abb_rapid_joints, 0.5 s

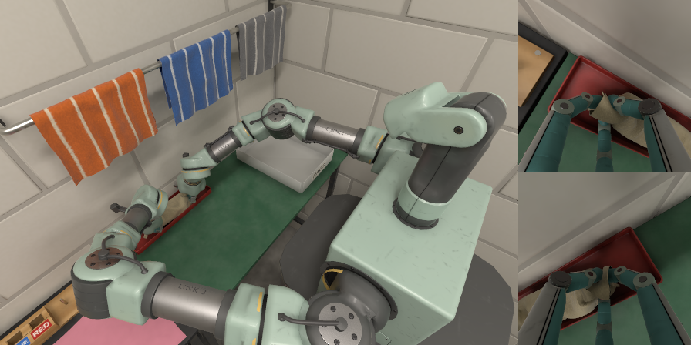R joints 94 -4 -123 61 -120 66 29, 675 25 858, 48 -7 -88, -78 -50 -38, 2, tips 0 -10 143, 6 3 142, -10 5 143. L joints 94 30 -117 82 -131 63 20, 674 218 855, 47 7 -88, 78 -50 38, 5, tips 0 11 144, 8 -4 142, -9 -5 143. Torso joints 347. Base. Camera 49 362 1625, 45 -53 -72, -78 -62 -3
T_ROB_R: MoveAbsJ [94.1,-4.2,-122.6,61.3,-119.5,66.2,28.8], vmax, fine, tool0;
T_ROB_R: g_MoveTo 2.5;
T_ROB_R: Set_thumb [0.0,-10.3,143.2];
T_ROB_R: Set_index [6.0,2.9,142.0];
T_ROB_R: Set_middle [-9.6,4.7,143.4];
T_ROB_L: MoveAbsJ [93.8,29.9,-117.3,82.4,-130.6,62.6,20.3], vmax, fine, tool0;
T_ROB_L: g_MoveTo 4.8;
T_ROB_L: Set_thumb [0.0,11.3,143.5];
T_ROB_L: Set_index [8.4,-4.3,142.4];
T_ROB_L: Set_middle [-8.9,-5.5,142.5];
Set_torso [347.0];
Set_base [0.0,0.0,0.0];

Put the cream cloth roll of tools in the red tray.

T_ROB_R: MoveAbsJ [93.9,-3.7,-122.3,61.2,-118.9,66.0,27.8], vmax, fine, tool0;
T_ROB_R: g_MoveTo 25.5;
T_ROB_R: Set_thumb [0.0,13.4,126.6];
T_ROB_R: Set_index [-20.9,-11.8,117.1];
T_ROB_R: Set_middle [20.8,-12.5,116.2];
T_ROB_L: MoveAbsJ [93.7,29.9,-117.3,81.7,-129.6,62.8,19.1], vmax, fine, tool0;
T_ROB_L: g_MoveTo 23.4;
T_ROB_L: Set_thumb [0.0,-12.4,127.9];
T_ROB_L: Set_index [-20.7,11.7,116.9];
T_ROB_L: Set_middle [19.7,11.8,117.4];
